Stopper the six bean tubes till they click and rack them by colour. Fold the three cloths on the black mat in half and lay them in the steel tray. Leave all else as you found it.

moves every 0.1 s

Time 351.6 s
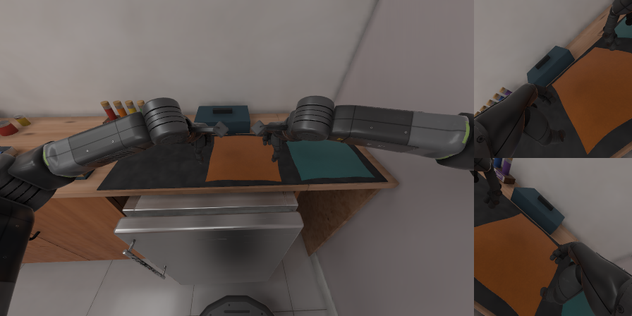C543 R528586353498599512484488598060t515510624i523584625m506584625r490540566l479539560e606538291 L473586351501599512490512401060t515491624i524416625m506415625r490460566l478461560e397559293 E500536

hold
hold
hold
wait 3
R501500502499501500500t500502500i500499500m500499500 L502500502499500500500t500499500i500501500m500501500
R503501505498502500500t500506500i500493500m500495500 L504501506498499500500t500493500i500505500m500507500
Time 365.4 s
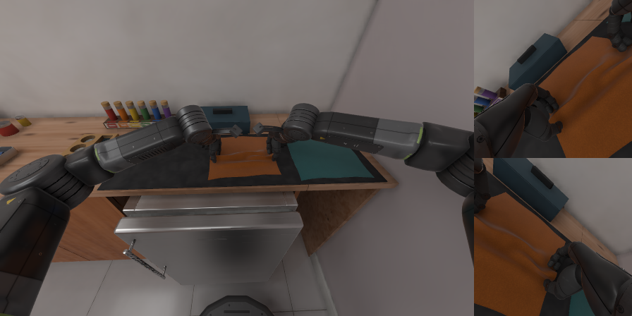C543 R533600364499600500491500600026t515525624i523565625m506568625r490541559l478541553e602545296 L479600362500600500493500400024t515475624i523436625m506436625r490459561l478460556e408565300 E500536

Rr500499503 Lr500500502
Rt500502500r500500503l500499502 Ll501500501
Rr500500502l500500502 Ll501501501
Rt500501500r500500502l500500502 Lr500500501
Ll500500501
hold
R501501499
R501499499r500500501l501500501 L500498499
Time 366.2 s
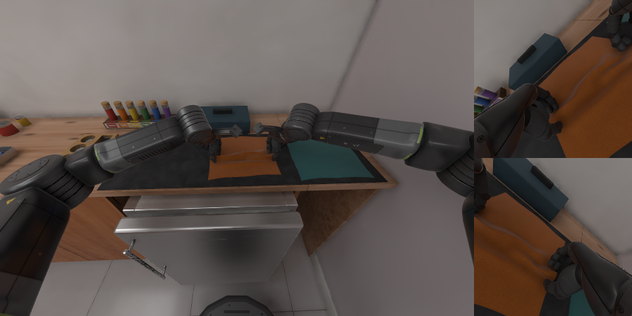C543 R533600364499600500491500600027t515525624i523566625m506568625r490541563l478540557e602545296 L479600361500600500493500400023t515475624i524437625m506436625r490459564l479461558e408565300 E500536

R500497499 L500495499
R500494499 L500493500
R500492499 L500491499m500501500
R500493499t500497500i501504501m500502501r500500502l500500501 Lt500503500i500493500m500494500r500500502l500500502
L500496498
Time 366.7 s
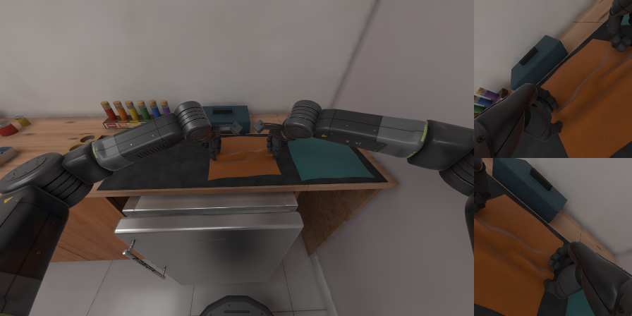C543 R533598364499600500491500600030t515525624i524569625m506570625r490541565l479540559e602544295 L479598361500600500492500400027t515475624i524433625m506433625r490459565l478461559e408563300 E500536

Rr500499501
Ri500501500l500499501 Lm500498500r500501501
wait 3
R499499499
hold
R499499499
hold
hold
R499498500t500495500i500505500m500506500 L500499500t500506500i500494500m500494500
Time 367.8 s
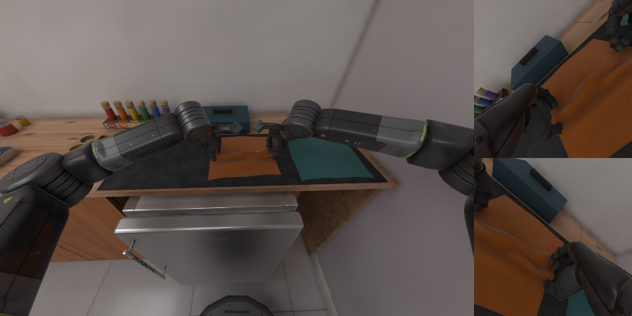C543 R533598364499600500491500600032t515523624i524570626m506570625r490540566l479539560e602544295 L479598361500600500492500400032t515477624i524430625m506430625r490460566l478461560e408563300 E500536

R499498501499500499500t500489500i500511500m500511500 L500498501499500500500t500512500i500488500m500488500
R500498503t500486500i500514500m500514500 L500498502t500514500i500486500m500486500
R500498503 L499498502499500500500m500491500
R501498503499501500500 L500499502499500500500
R500499502 L500498502
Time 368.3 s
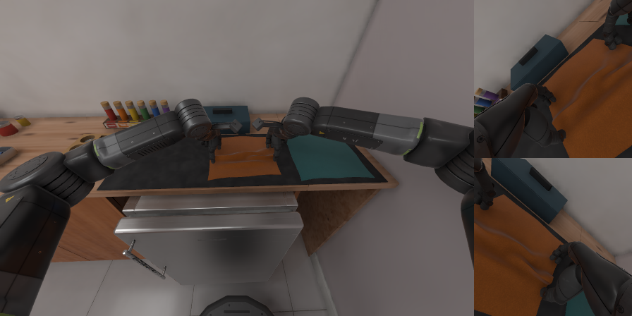C543 R533598365500600499492502600062t515509624i524585626m506585626r490540566l479539560e601544296 L479597362500600498492498400062t515491624i524415625m506415625r490460566l478461560e409563300 E500536

R500499503499500500500 L500498502499500500500
R499499503499500500500 L499498502
R499498503499500500500 L500499502499500500500
R500498502499500500500 L500499502499500500500
R500498502499500500500 L500498501
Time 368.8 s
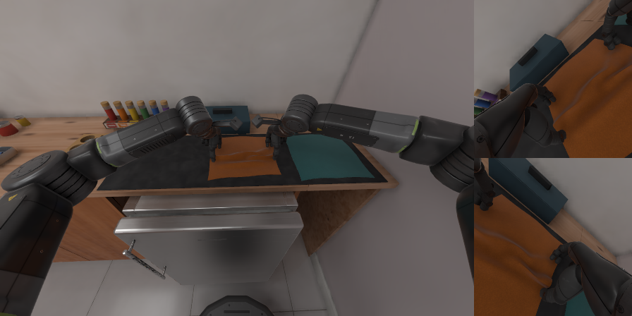C543 R533597367500600497492503600062t515508624i524585626m506586625r490540566l479539560e599544297 L480597364500600497492497400062t515492624i524415625m506415625r490460566l478461560e410563301 E500536

R500498502499500500500 L499498501499500501500
R499498503 L499498501
R500498503499500500500 L500499502499500500500
hold
hold
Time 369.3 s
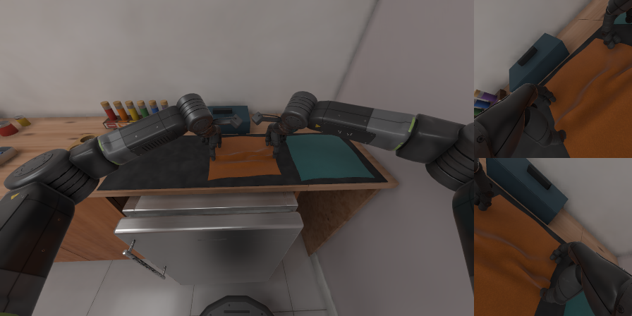C543 R533597368500600495492505600062t515508624i524585626m506586625r490540566l479539560e598544297 L479597365499600495493495400062t515492624i524415625m506415625r490460566l478461560e411562301 E500536

hold
R500501499 L500501499
R500504499 L499503499
R500505499 L499504499
R500504499 L499503499
R500502499 L500503499
